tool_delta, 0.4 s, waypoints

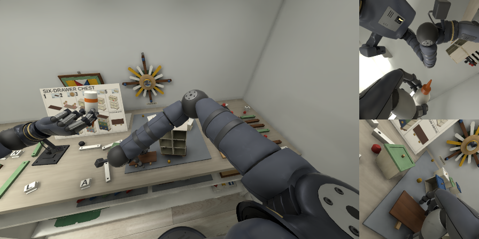R -188 555 331, 26 97 5, -18 0 98, 52, tips 15 1 125, 15 92 125, 6 44 74, -10 40 66, -21 39 59. L -311 257 331, 58 -21 78, -78 11 61, 29, tips 15 -24 124, 23 -68 125, 6 -69 125, -10 -43 56, -22 -42 51. Base. Head -26 42. Camera 578, 0 66 75, 100 0 0

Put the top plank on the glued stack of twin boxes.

R500499499499500499491t500504500i500490500m500500501r500500500l500500499 L500501499500500500486t501479494i500511497m499510497r500500500l501500501 E498500
